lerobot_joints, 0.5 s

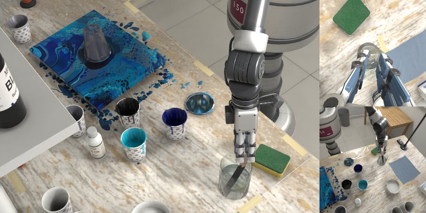R joints -36 61 71 11 35 65, 545 405 149, 12 23 -97, 60 76 25, 24. Torso joints 276. Camera 1056 825 1133, -34 -54 -77, -80 60 -6
{"j1.pos": -35.6, "j2.pos": 61.3, "j3.pos": 70.6, "j4.pos": 11.4, "j5.pos": 35.4, "j6.pos": 64.7, "grip.pos": 20, "t1.pos": 276.3}

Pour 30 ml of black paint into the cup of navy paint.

{"j1.pos": -33.1, "j2.pos": 55.6, "j3.pos": 74.7, "j4.pos": 10.6, "j5.pos": 36.9, "j6.pos": 58.4, "grip.pos": 65, "t1.pos": 276.3}
